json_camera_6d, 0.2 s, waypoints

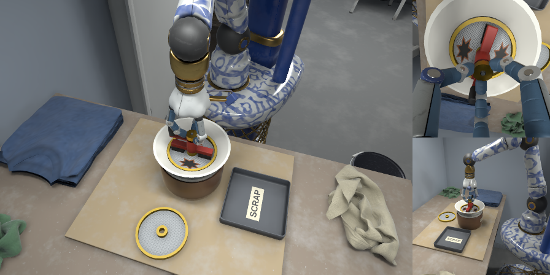R -39 -11 674, -4 65 76, -49 65 -58, 22, tips 0 -18 145, 22 8 146, -13 7 144. Base. Camera 1507, 4 -65 -76
{"arm": {"position": [-0.039, -0.011, 0.674], "rotation": [0.869, 0.399, -0.293, -0.494, 0.651, -0.577], "gripper": 0.022, "thumb": [0.000, -0.018, 0.145], "index": [0.022, 0.008, 0.146], "middle": [-0.013, 0.007, 0.144]}, "base": [0.000, 0.000, 0.000]}

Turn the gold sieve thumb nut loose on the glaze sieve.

{"arm": {"position": [-0.036, -0.011, 0.670], "rotation": [0.867, 0.401, -0.296, -0.497, 0.649, -0.577], "gripper": 0.022, "thumb": [0.000, -0.019, 0.145], "index": [0.022, 0.008, 0.147], "middle": [-0.013, 0.008, 0.144]}, "base": [0.000, 0.000, 0.000]}
